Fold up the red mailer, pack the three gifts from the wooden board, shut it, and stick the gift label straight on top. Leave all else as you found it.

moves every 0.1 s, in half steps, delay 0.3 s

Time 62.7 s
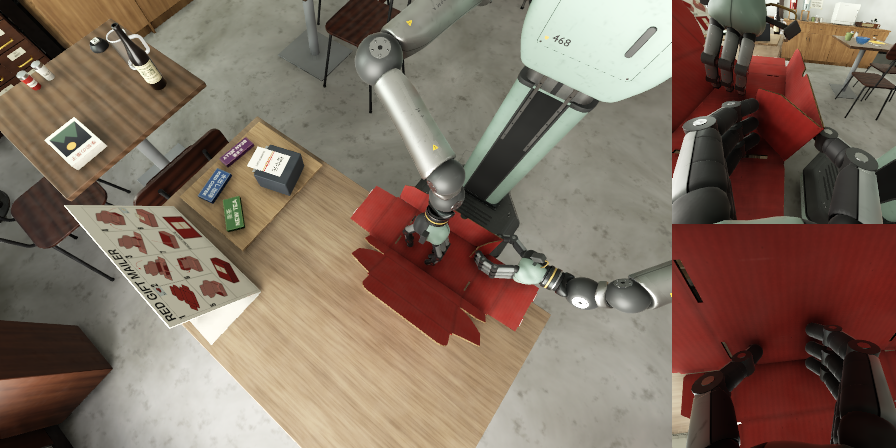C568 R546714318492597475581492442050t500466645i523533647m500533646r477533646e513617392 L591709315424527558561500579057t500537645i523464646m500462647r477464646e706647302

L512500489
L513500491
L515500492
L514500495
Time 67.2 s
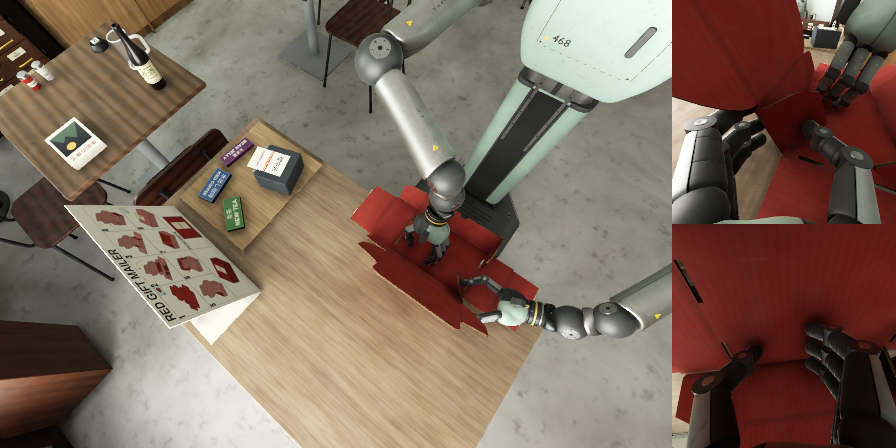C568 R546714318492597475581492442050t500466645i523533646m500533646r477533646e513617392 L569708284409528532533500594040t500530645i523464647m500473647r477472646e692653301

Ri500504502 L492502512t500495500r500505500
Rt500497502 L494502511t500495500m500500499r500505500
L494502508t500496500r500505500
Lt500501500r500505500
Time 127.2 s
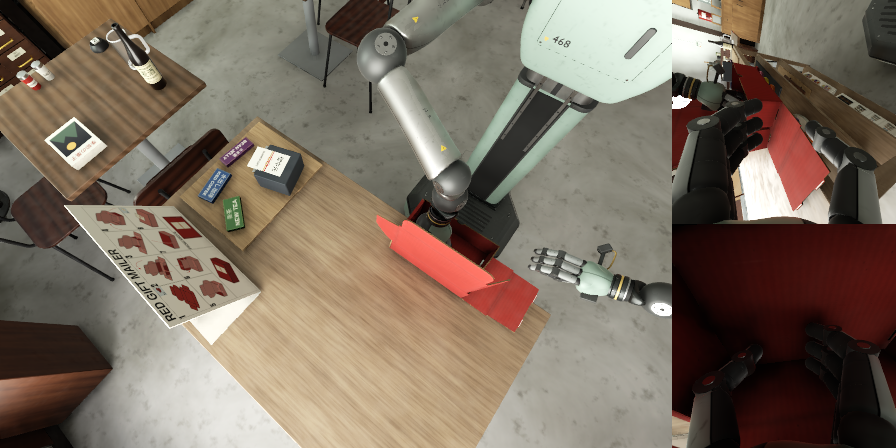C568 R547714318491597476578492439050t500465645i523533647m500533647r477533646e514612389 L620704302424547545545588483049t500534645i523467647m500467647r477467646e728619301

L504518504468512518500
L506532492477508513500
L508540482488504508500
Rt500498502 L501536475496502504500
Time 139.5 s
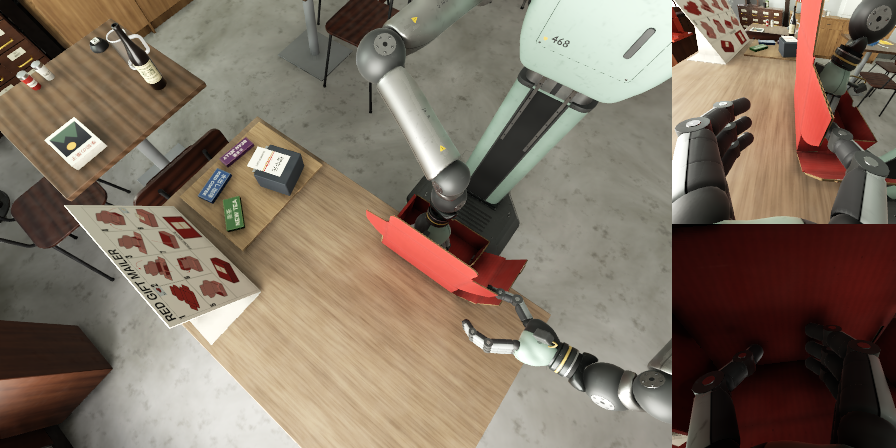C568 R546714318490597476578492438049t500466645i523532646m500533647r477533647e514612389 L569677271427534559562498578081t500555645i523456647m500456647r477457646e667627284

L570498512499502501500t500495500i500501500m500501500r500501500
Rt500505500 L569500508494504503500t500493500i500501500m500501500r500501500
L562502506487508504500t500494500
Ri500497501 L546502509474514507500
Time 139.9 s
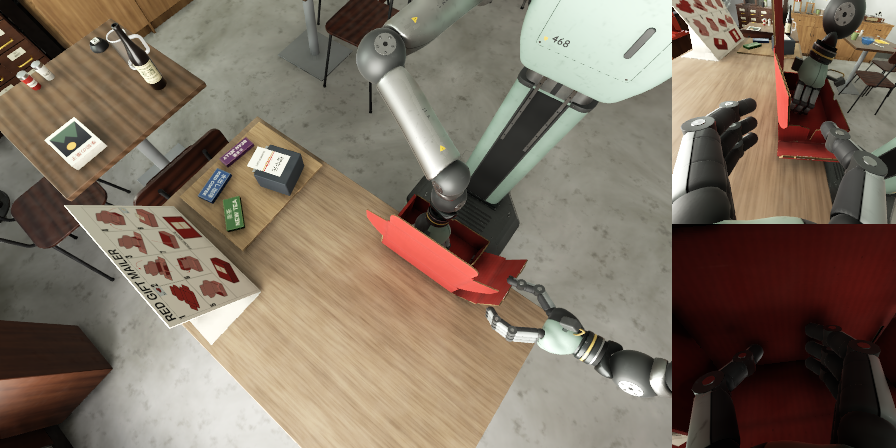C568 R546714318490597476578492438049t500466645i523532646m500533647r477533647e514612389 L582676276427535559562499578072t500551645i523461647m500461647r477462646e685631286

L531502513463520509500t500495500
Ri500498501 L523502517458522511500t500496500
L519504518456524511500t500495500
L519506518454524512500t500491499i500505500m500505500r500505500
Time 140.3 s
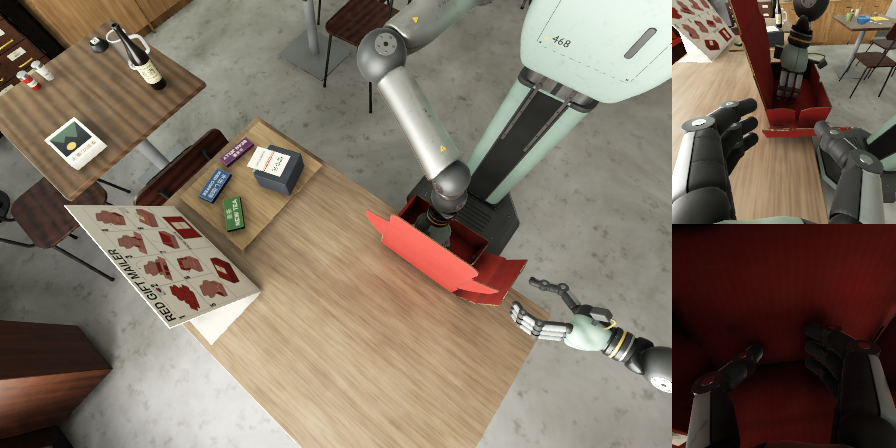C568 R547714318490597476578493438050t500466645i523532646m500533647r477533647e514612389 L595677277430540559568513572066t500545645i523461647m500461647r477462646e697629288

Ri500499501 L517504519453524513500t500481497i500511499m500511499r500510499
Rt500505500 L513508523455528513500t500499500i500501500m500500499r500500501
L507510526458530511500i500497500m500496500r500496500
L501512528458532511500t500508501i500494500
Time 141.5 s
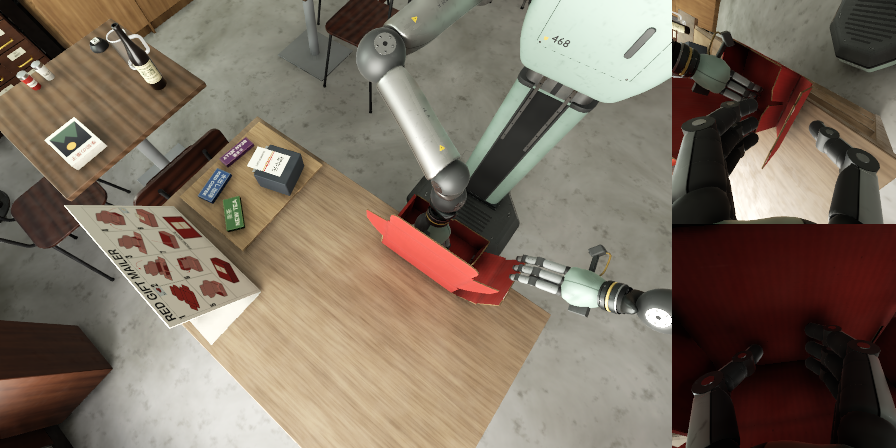C568 R546714318491597476578492438049t500466645i523532646m500533647r477533647e514612390 L601684292447573543573565480059t500539645i523462646m500462647r477462647e707620289

hold
L497500500
Ri500502501 L483502499
L468504497499500499500
L455506492497500497500e453506484
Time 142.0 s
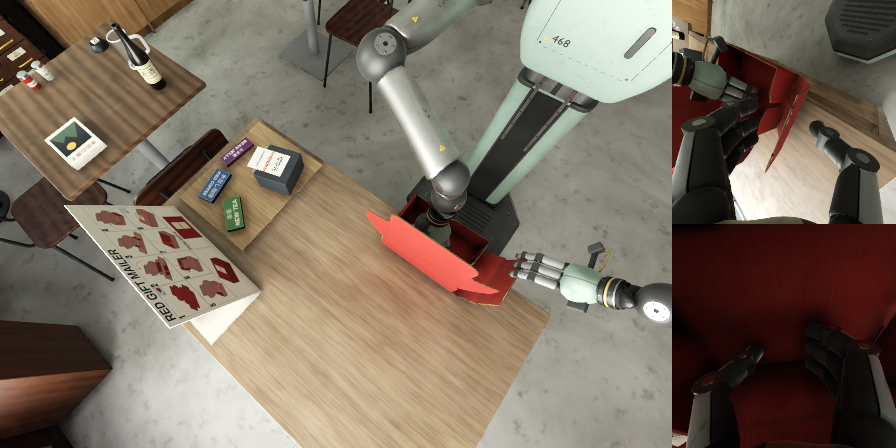C568 R546714318490597476578492438049t500466645i523532646m500533647r477533647e514612389 L601684293448574542572565475059t500539645i523462646m500462647r477462647e708620289

L445506490496500496500
L444504486
Rt500503501 L451502482
L459500478501500501500
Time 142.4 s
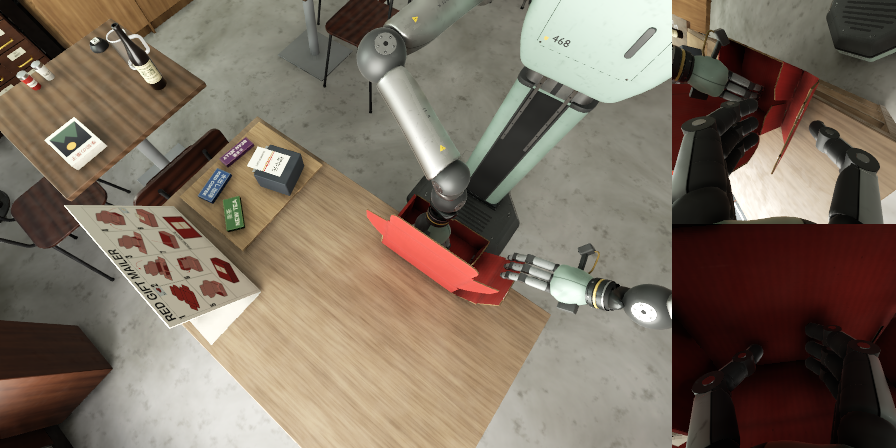C568 R546714318490597476578492438049t500466645i523532646m500533647r477533647e514612389 L595685292448575541573564475059t500539645i523462646m500462647r477462647e702621287

Ri500503502 L464498476504500504500
L473496482508500512500
L478494488515500519500
Ri500503501 L485494495520500525500
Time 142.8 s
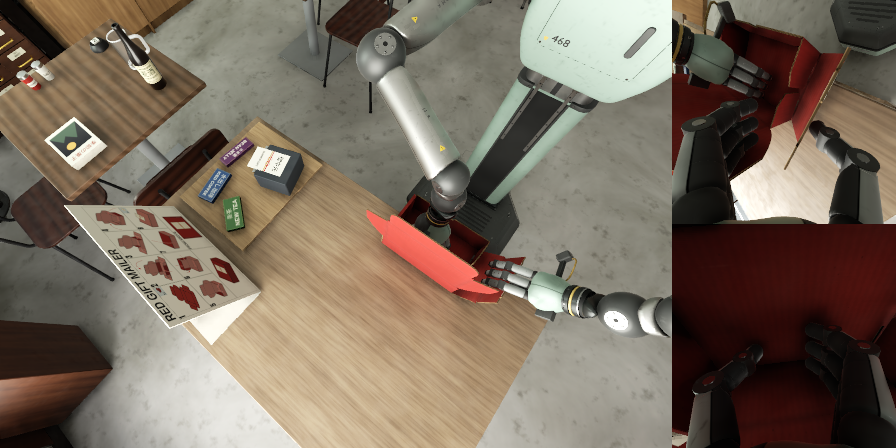C568 R546714318490597476578492438049t500466645i523532646m500533647r477533647e514612389 L584686288449576541573563474059t500539645i523462646m500462647r477462647e690623284

Rt500502500 L487494501521500527500
L488496505523498528500
Ri500504501 L487496509524498529500
L484496512524500529500
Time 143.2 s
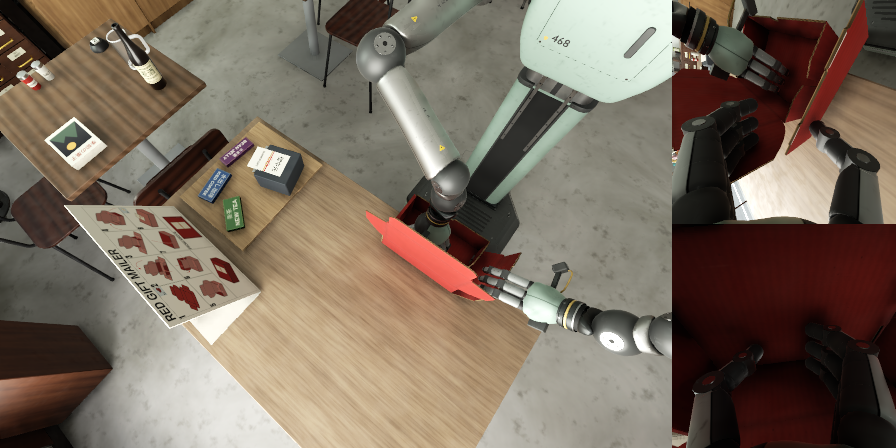C568 R546714318491597476578492438049t500466645i523532647m500533647r477533647e514612389 L579684285440564549564575481060t500540645i523462646m500462647r477462647e688626285

L481496515521500527500
L482496513517500522500
Rt500502501 L487498509513500518500
Ri500505502 L491498508
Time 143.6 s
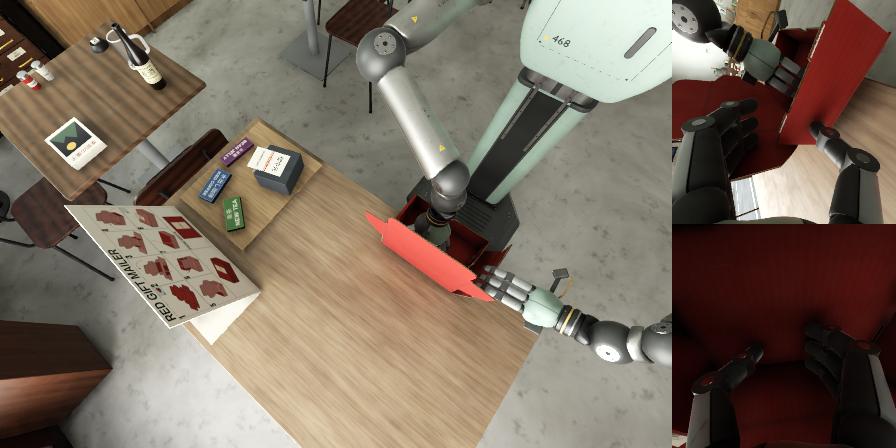C568 R546714318491597476578492438050t500466645i523532646m500533647r477533647e514612390 L576683287429540557546589496060t500539645i523462646m500462647r477462647e689633288

L496500504503500503500t500501500
hold
hold
Ri500501501m500498500r500498500 L502498511488502505500t500498500i500502500m500502500r500502500
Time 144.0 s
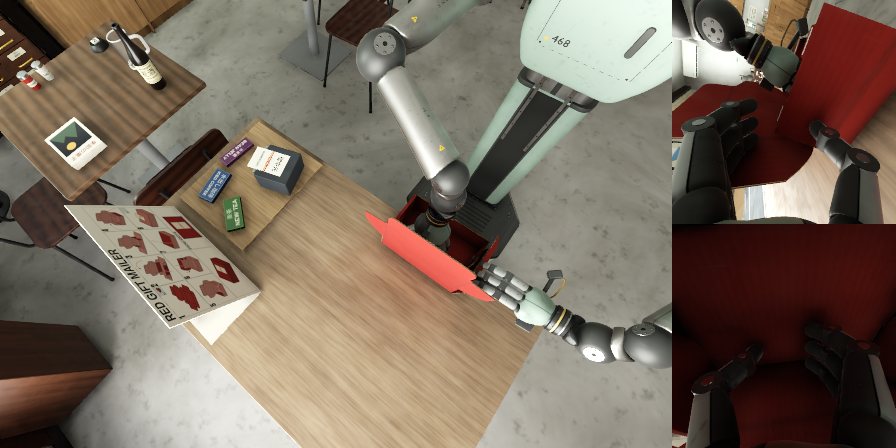C568 R546714318491597476578492438049t500466645i523532646m500533647r477533647e514612390 L573682289424525561535594505060t500539645i523462646m500462647r477462647e688638290

R504526504497498494500t500505500i500495500m500494500r500495500 L504496526477504510500t500495500i500505500m500505500r500505500
R504524504496498493500t500509500i500491500m500491500r500491500 L508496539468506515500t500488498i500506499m500506499r500506499
R504526504493498493500t500512500i500488500m500489500r500489500 L509498546464508519500t500476494i500512498m500512498r500512498
R504526504493498493500i500488500m500494500r500489500 L505502550464506517500t500471491i500515497m500515497r500516497
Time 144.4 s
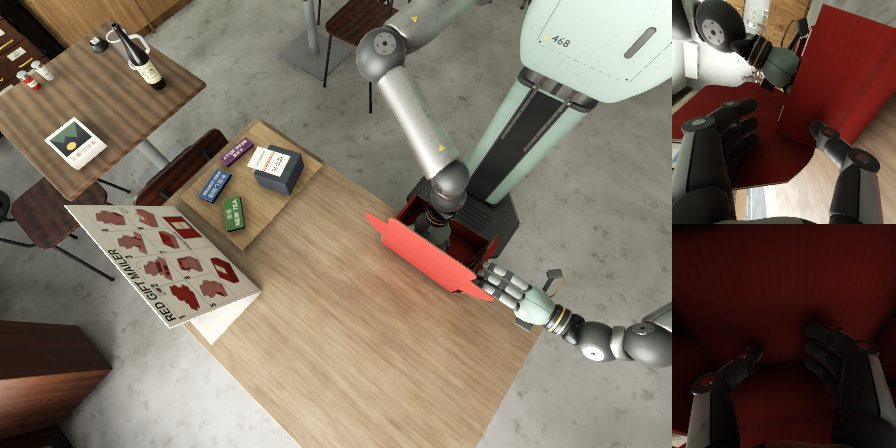C568 R546714318491597476578492438049t500466645i523532647m500533647r477533647e514612390 L573682290424524561534594504060t500539645i523462646m500462647r477462647e689638290

R504526504495498491500i500494500m500494500r500495500 L502504550470504514500t500506502i500498501m500498501r500498501
R506526503495498491500t500512500i500493499m500496500r500496500 L500504530483502508500t500517505
R507526502496498493500t500509500i500496499m500499500r500499500 Lt500525506
Rt500513497i500491498m500493498r500492498 Lt500519503
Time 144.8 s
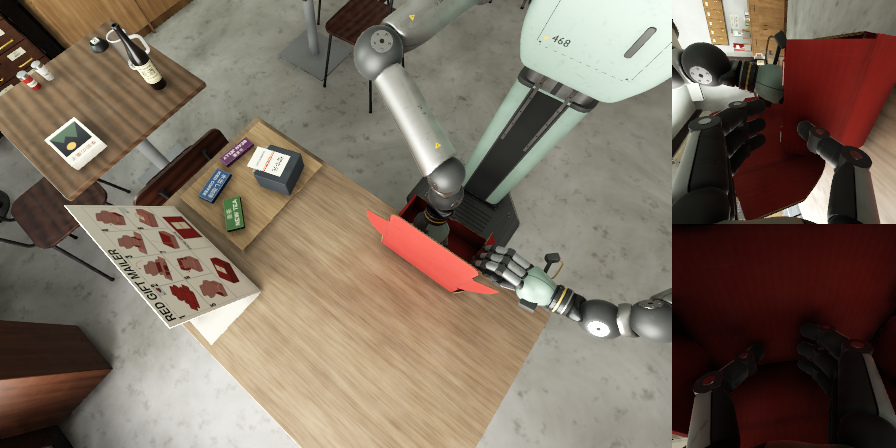C568 R546714319492596474579490439037t500468645i523527647m500523647r477522647e512612392 L575681300424531557520595475029t500520641i523474645m500474645r477474645e698637292

R500500500500500500500t500523491i500486495m500487495r500486495 L500500500500500500500t500514501i500499500m500499500
Rt500530487i500482494m500483494r500483494
Ri500485495r500489495
Rt500514494r500495498 Lt500503499
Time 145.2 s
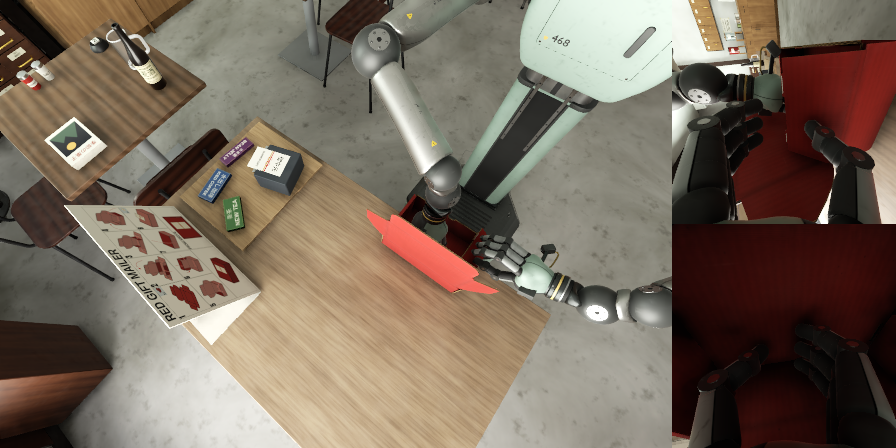C568 R546714319494596473579488440028t500474644i523521646m500519647r477518646e512612393 L575682303423533555517593467051t500536646i523467646m500467647r477467647e700637293

Rt500509497i500496500 Lt500500499
Rt500485509i500513506m500509504r500514506 Lt500498499
R501502501t500483509i500515506m500509503r500515506 L501502501t500497500
R503512503497498494500 L520516504497502508500t500496500
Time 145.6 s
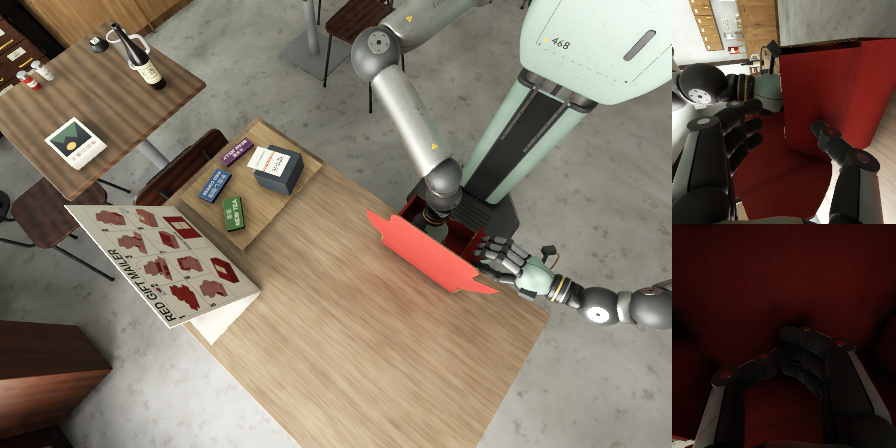C568 R546714318493596473579489439000t500497636i523504641m500508643r477503641e512612393 L575682303423533555517593467058t500543646i523467646m500467647r477467647e701637293

R507524505493496490500i500508502 L539534505494502517500t500495500
R507524507495498491500i500509503 L543542499494502514500t500495500
Rt500494502i500511504 L530544489t500496500
Rt500493503i500511504r500501500 L513548488493498493500t500497500
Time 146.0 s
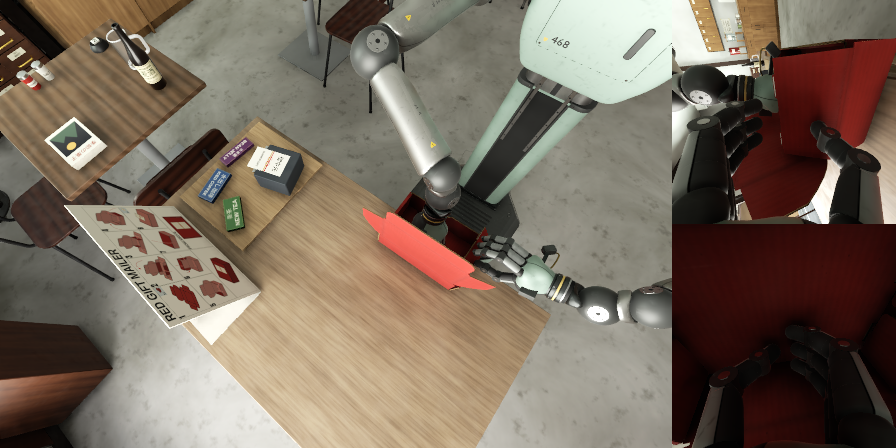C568 R546715318495596472579486440014t500485644i523511644m500516646r477515646e511613394 L577683303423532555514593466055t500540645i523467646m500467647r477467647e702637293

Rt500492503i500512504 L499552501487494482500
Rt500492504i500513505 L488550516481492474500t500511503
Rt500491504i500513505 L482548525478490466500t500519505
Rt500491504i500513505 L478526517479490471500t500512502
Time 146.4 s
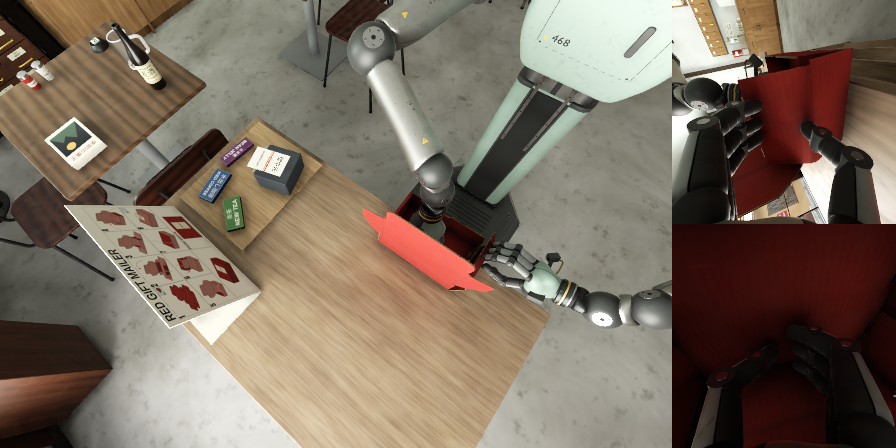C568 R545715318498595470579482441015t500485643i523512644m500518646r477517647e509614397 L583692301421531553510592461040t500525643i523467646m500467647r477467647e705638295

Rt500490504 L487514509483492478500t500504500i500503500
Rt500489504i500513504 L493508507488496487500
Rt500489504i500513504 Lt500499500i500506501
Rt500488505i500513504 L497504503
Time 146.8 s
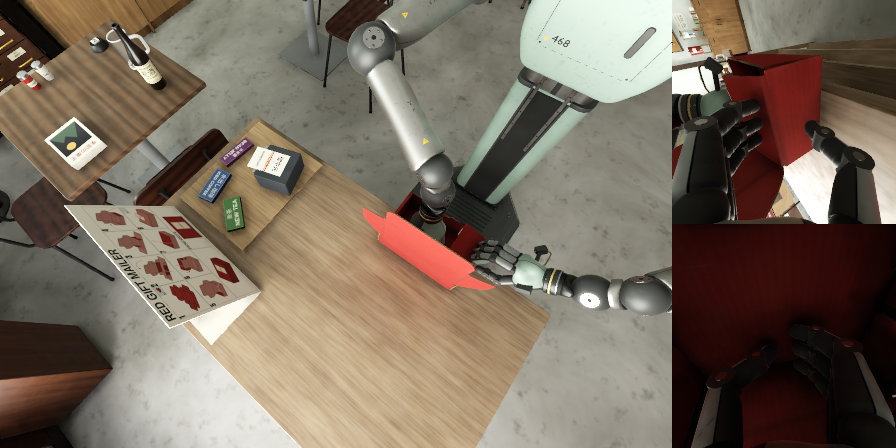C568 R546715318499595470579482441016t500484643i523516645m500518646r477518647e510614396 L581701304427553542530581450050t500535645i523464646m500467647r477467647e703638294

Rt500488505 Li500507500
Rt500487505 Li500508500
Li500509500
R504528507500500497500t500487504i500505502 Lt500497500i500502500m500503500r500503500
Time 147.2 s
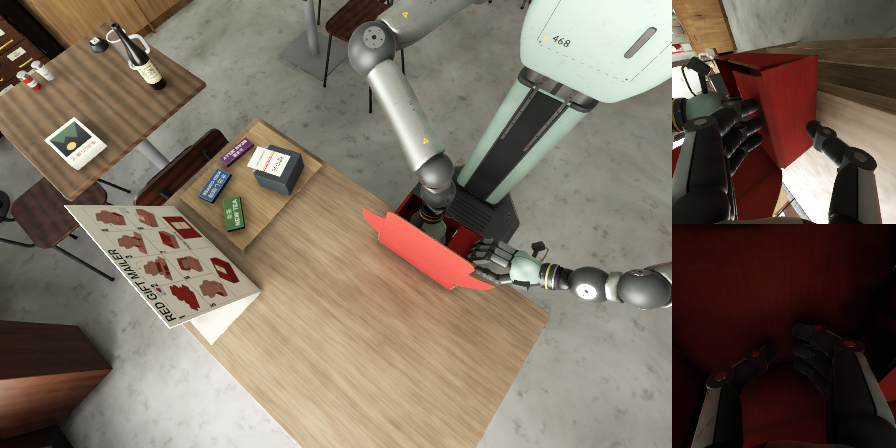C568 R546715318499595469579482441017t500483643i523519647m500518646r477518647e510614396 L580701304429559538535577447050t500535645i523463647m500467647r477467647e702638294

R502528509496498493500i500503501 Lt500494500i500501500m500505500r500505500
R504528510493496490500t500486504i500502501 Lt500495500i500500499m500505500r500505500
R504526510492496485500t500486505i500497499 L494506505496498496500t500495500i500501500m500501500r500505500
R504526510491496484500t500485505i500493498 L490508509493496490500t500495500i500501500r500505500
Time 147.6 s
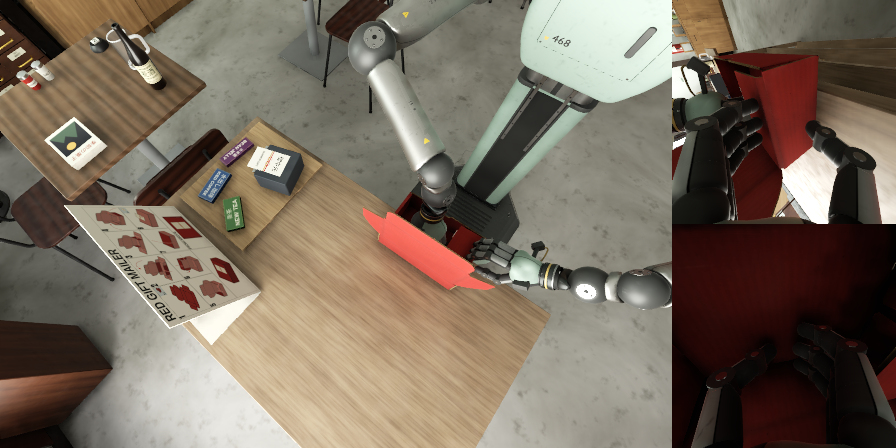C568 R546714318499595469579482441018t500482644i523524649m500518646r477518647e510614396 L580701304429559538535577447049t500535645i523464647m500467647r477467647e702638294

R504526510492496485500i500492497 L484510515488494484500t500495500i500500501r500505500
R504528510495496488500t500485505 L484512518485492481500t500495498i500503500m500504499r500502499
Ri500497499 L487512515483492478500
L491514511480492475500
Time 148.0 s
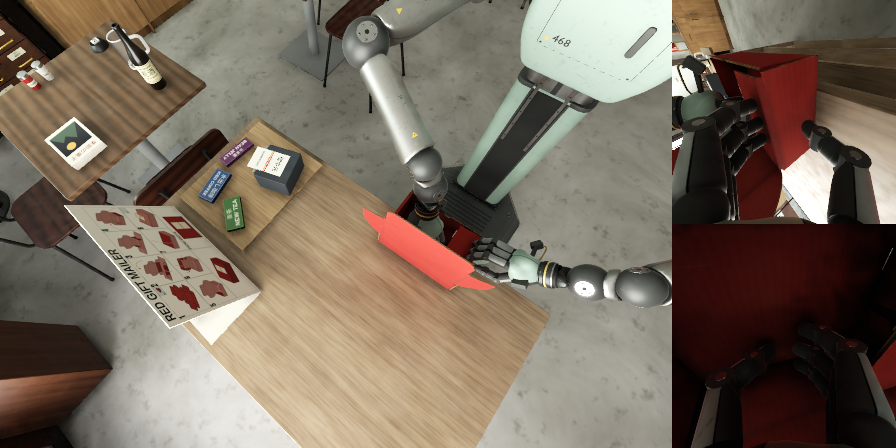C568 R546714318506593463579473444018t500482644i523524649m500518646r477518647e506615403 L579702305430562536538575446043t500529645i523462646m500468647r477473647e701638293

L495516507480492475500t500499500
L497516506480492472500t500498500i500503500m500504500r500502500
Rt500483505 L497516506480492472500
L497516503479492473500t500497500i500503500r500504500
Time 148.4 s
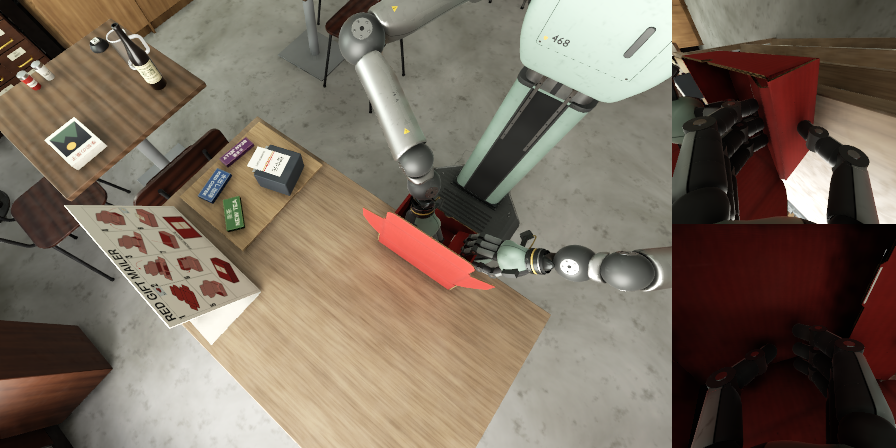C568 R545714319510591461578469446017t500483644i523518647m500518646r477518647e505616406 L577704307439576524552561440037t500524643i523464646m500470646r477475646e695639292

L497516503479492473500t500496500i500503500m500504500r500505500e424496491
L497516503480492472500t500496500i500503500m500505500e415494493
L496516504481492474500t500495499i500504500m500505500r500505499e415492496
L497514506483492478500t500494499i500505500m500505500r500506499e419486497
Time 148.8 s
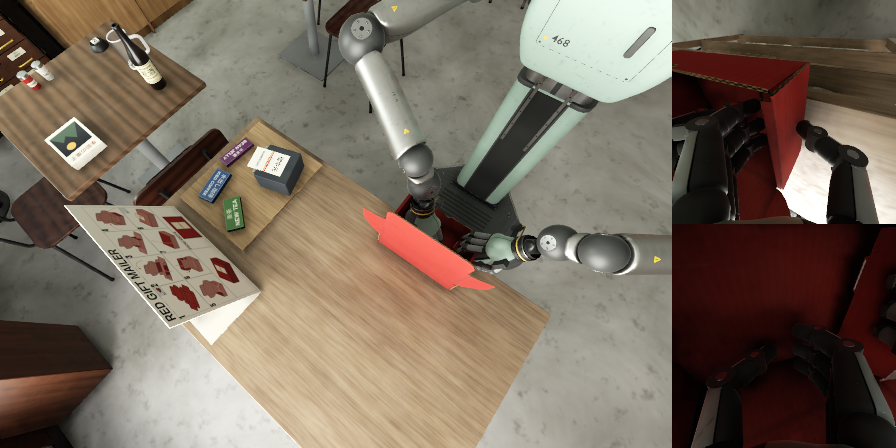C568 R545714319510591461578468446017t500483644i523518647m500518646r477518647e505616406 L576707308454588508565540436034t500523644i523466646m500472646r477475646e683639290

L498512504487494482500t500492498i500505499m500505499r500506499e434484498
L497508503491496487500t500491498i500504499r500506499e449486500
Rt500482505 Lt500491497i500504499m500505499r500505499
L499504501t500492498
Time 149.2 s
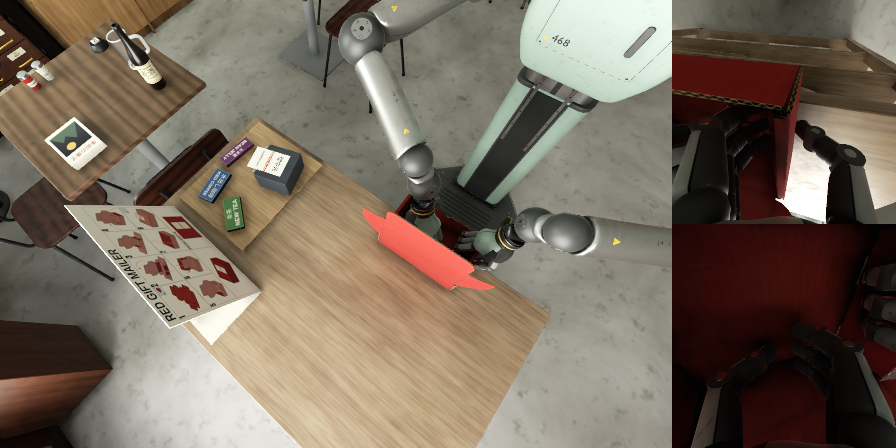C568 R545714319510591461578468446017t500483644i523518647m500518646r477518647e505616406 L576710308471595492575517436026t500521644i523470646m500476646r477479646e665637288

Lt500495499i500500501m500502500r500502500
Lt500498500i500498501m500500501
Lt500493498i500501500m500503500r500504500
Lt500487495i500505498m500507498r500507498e497494497
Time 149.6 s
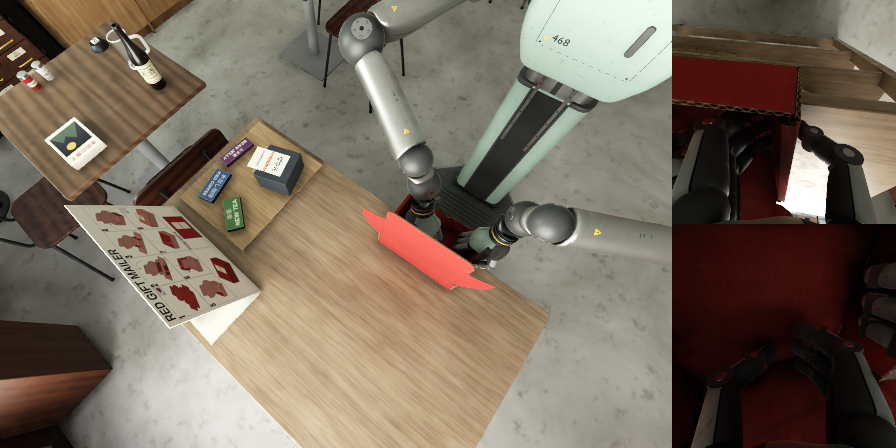C568 R545714319510591461578468446018t500482644i523518647m500518646r477518647e505615406 L576711308477596487576510436021t500519643i523475645m500479645r477481645e659635288

L500502500503500500500t500486495
L500500500504500502500t500485495i500505499m500508498r500509498e505488493
L501500499504500502500t500485495m500509498e508484490
L501500499504500502500t500484494i500504500r500510498e508482490
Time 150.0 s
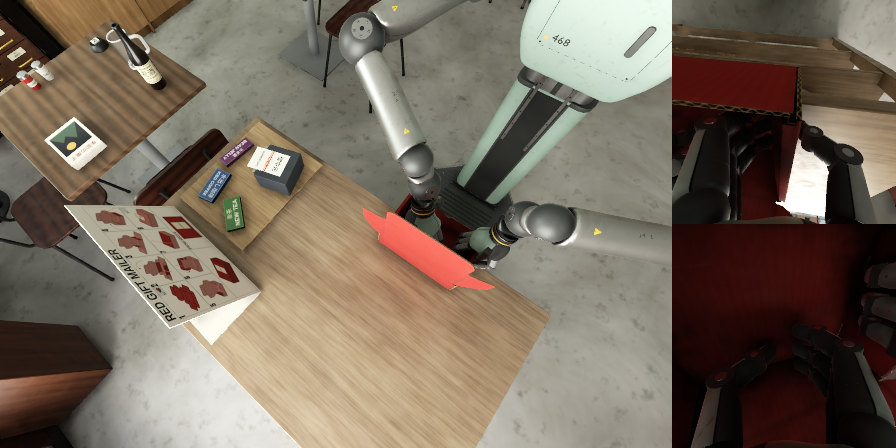C568 R545714319510591461578468446018t500482644i523518647m500518646r477518647e505616406 L576711308477596487576510436020t500518643i523476645m500480646r477482646e659634288

L501498499504500502500t500483493i500506499m500511497r500512497e509486492
L503498497504500502500t500482493m500512496r500513496e509486492
L503498497504500502500t500482492i500507498m500513496r500514496e509486492
R507526507 L503496497t500481492i500507498m500513496
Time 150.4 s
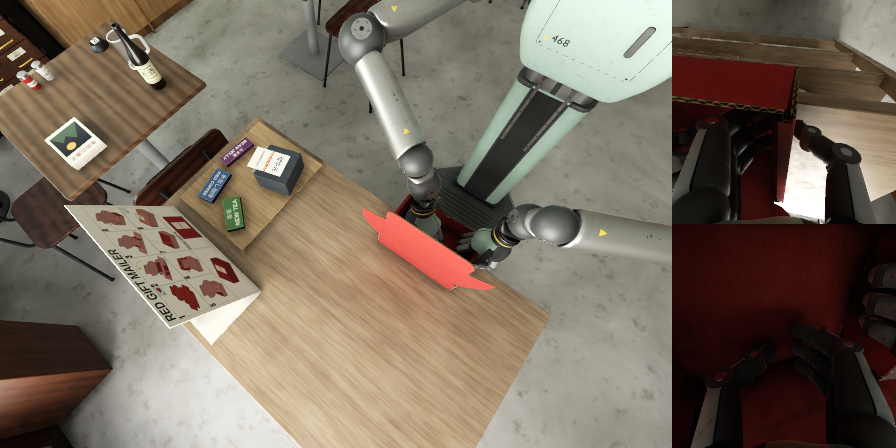C568 R545714319510591461578468446018t500482644i523518647m500518646r477518647e505616406 L576711308475596490576512436019t500517644i523477645m500479646r477481646e660631286

R507518507 L503496497501500501500t500481491i500508498m500514495r500515495
R507500507t500482505
R505472509500498494500e492482510 Lt500480491i500507498m500514495r500515495
R501436510499498493500e487460515 Lt500480490r500515495
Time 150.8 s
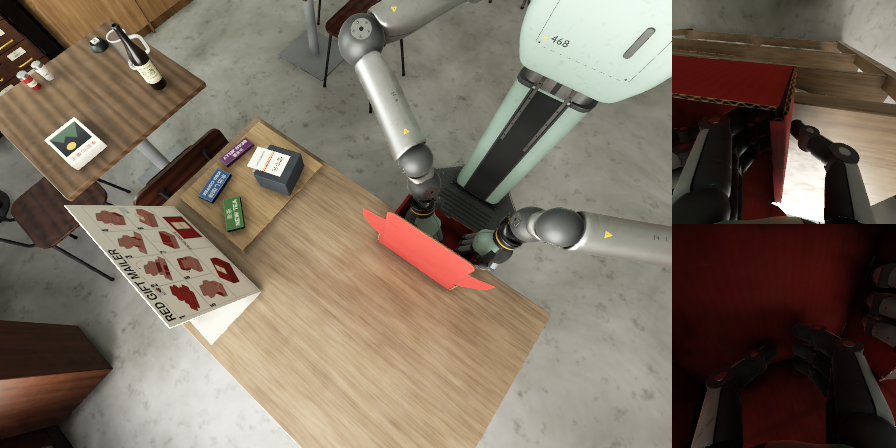C568 R546714319510591461578468446018t500482644i523518647m500518646r477518647e505616406 L577711307474596492575514436014t500514643i523480645m500482646r477484646e662628285

R504412504498498489500t500501500e483458523 Lt500479490i500506498m500513495r500515495
R513414502495496477500t500511497e484470530 Lt500482491i500506498m500512496
R520428490489496467500t500513496e485494540 Lt500487495m500510497r500509497
R528450472479496462500t500510497e489522542 Lt500488495
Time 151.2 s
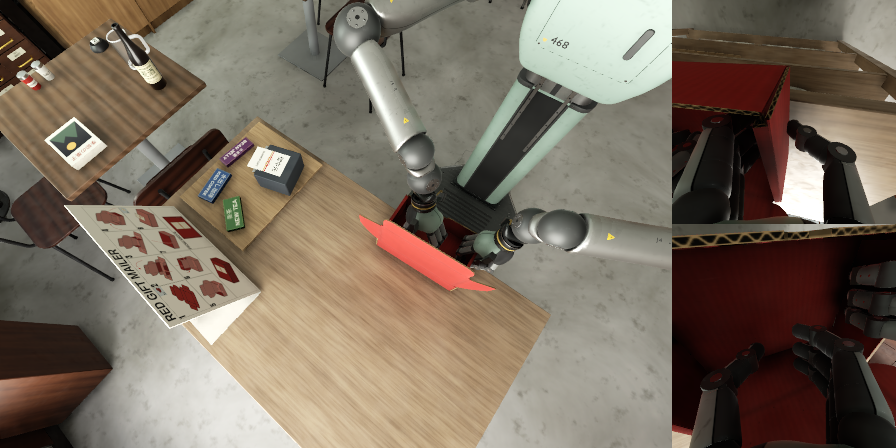C568 R546704319514591461578465447034t500466649i523518647m500518646r477518647e503611408 L577711307474596492575515436004t500509642i523484644m500487645r477489645e663628285

R535474458472498463500e497542530
R539486451469502466500e505554514 Lt500486493i500507498m500511496r500510496
R544492450473502473500e510552502
R546496453481502482500e515542481
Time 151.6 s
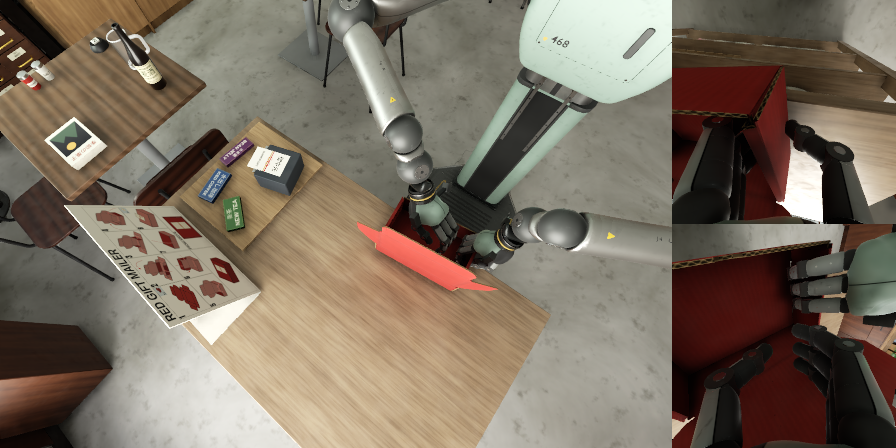C568 R552691315536579451567442455022t500478645i523518647m500518646r477518647e500609417 L577711307474596492575515436004t500509643i523484644m500487645r477489645e663628285

R550500457488502489500e519530467
R549502461
R546504467
R538502474
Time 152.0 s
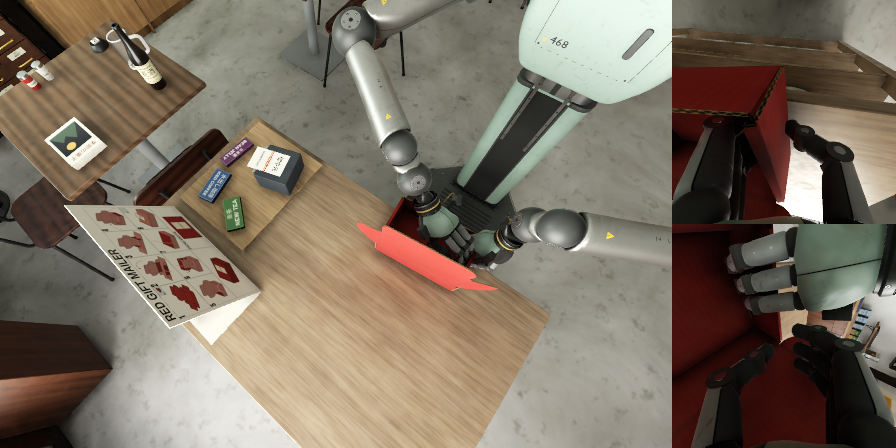C568 R561689304548563439555424465020t500480645i523518647m500518646r477518647e502619417 L577711307474596492575515436004t500509643i523484645m500487645r477490645e663628285

R528500483
hold
R503500500
hold
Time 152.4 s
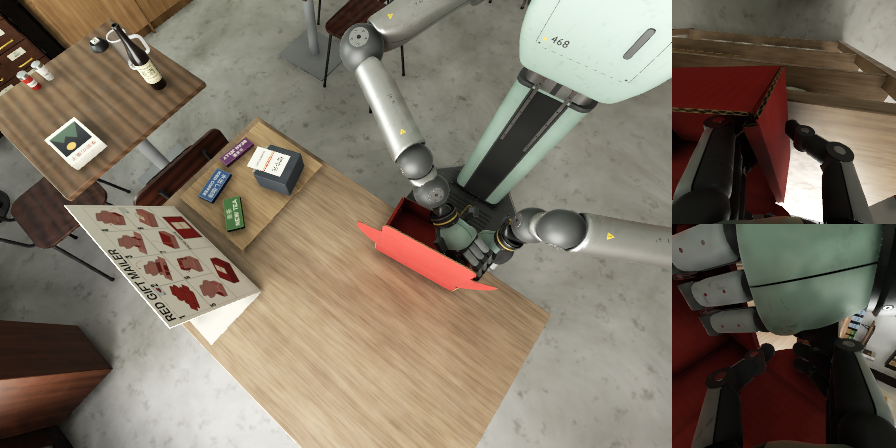C568 R570690296548562438554423466020t500480645i523518647m500518646r477518647e506622409 L577711307474596492575515436004t500509643i523484645m500487645r477490645e663628285

Lt500487494r500510497
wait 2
R501500504 L503498503
R501502504
L503498503t500486494i500508497m500512496r500510496
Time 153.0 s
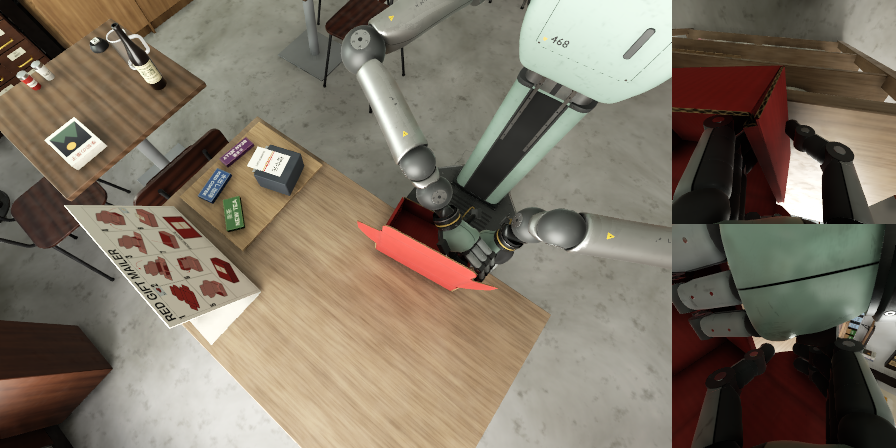C568 R571690296548562437554423466020t500480645i523518647m500518646r477518647e506623407 L577711307474596492575515436004t500509643i523484645m500487645r477490646e663628285

hold
hold
R501504501
R499512501 Lt500489496i500506498m500509496r500508497
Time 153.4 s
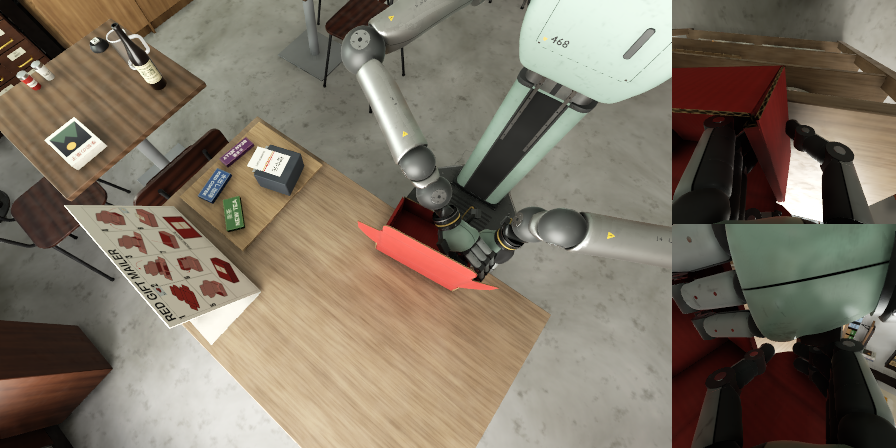C568 R571690296548562438554423466020t500480645i523518647m500518646r477518647e506623408 L577710307474596492575515436004t500509643i523484645m500488646r477490646e663628285

R496520504 Lt500492497i500505499m500508497r500507498
R494522505 Lt500493498i500504499m500507497r500506498
R494524505 Lt500494498i500503498r500505498
R496522504 Lt500495498i500503498m500506497
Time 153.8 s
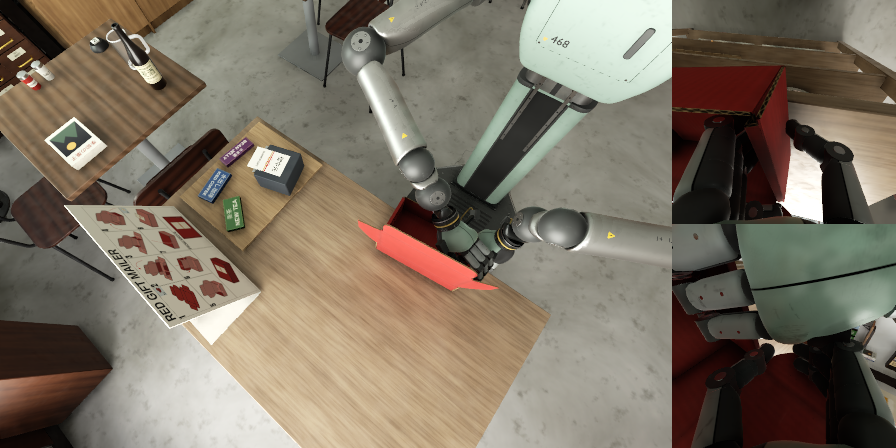C568 R570692296548562438554423466020t500480645i523518647m500518646r477518647e507624408 L577710307474596492575515436004t500509644i523484645m500488646r477490646e663628285

R497522503 Li500502499r500504498
R499520501t500492503 Lt500495498m500505497
R501518501t500488504 Lt500495498m500505498
Rt500485505 Li500502499r500503499
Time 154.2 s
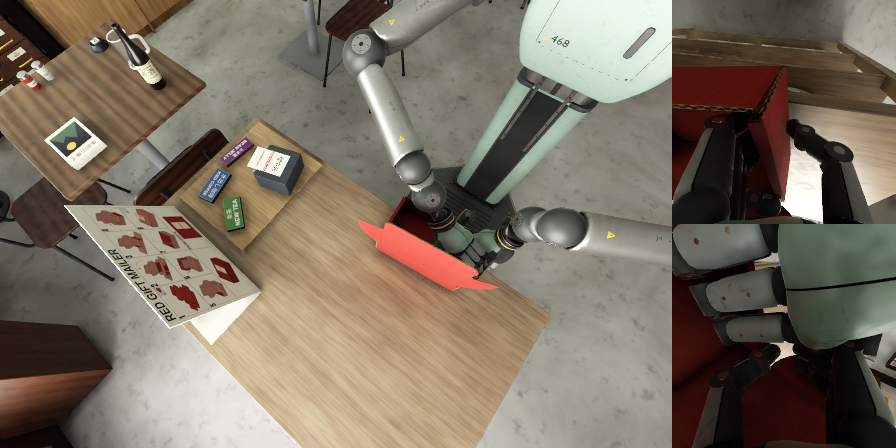C568 R569696297548561437554423466012t500488642i523518647m500518646r477518647e507626408 L577711307474596492575515436005t500510644i523484645m500488646r477490646e663628285

Rt500482506
R499512501t500480507
Rt500477507
Rt500476507
